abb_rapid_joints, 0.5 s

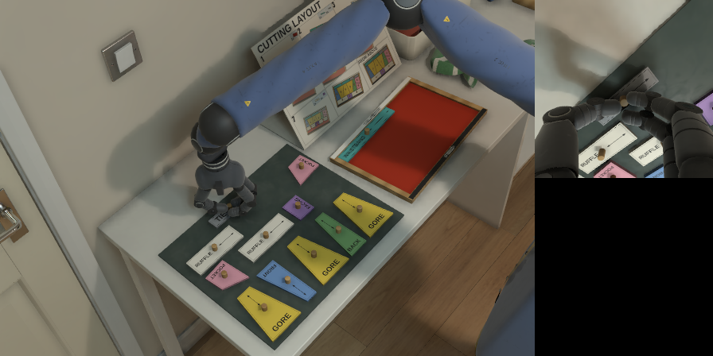R joints 120 -10 -122 77 -62 38 -47, 784 236 18, -1 -4 -100, -73 -69 3, 3, tips 0 -15 158, 15 13 160, -15 8 158. Torso joints 444. Camera -47 860 1313, 48 -44 -76, -75 -66 -9
MoveAbsJ [120.4,-9.6,-122.1,77.0,-62.2,37.6,-46.8], vmax, fine, tool0;
g_MoveTo 2.9;
Set_thumb [0.0,-15.2,158.4];
Set_index [15.2,12.8,160.3];
Set_middle [-15.2,7.6,158.3];
Set_torso [443.7];

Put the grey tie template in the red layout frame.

MoveAbsJ [123.4,-6.3,-120.8,80.6,-63.5,38.5,-47.2], vmax, fine, tool0;
g_MoveTo 0.0;
Set_thumb [0.0,-9.2,155.5];
Set_index [15.2,6.1,157.4];
Set_middle [-15.2,6.9,157.8];
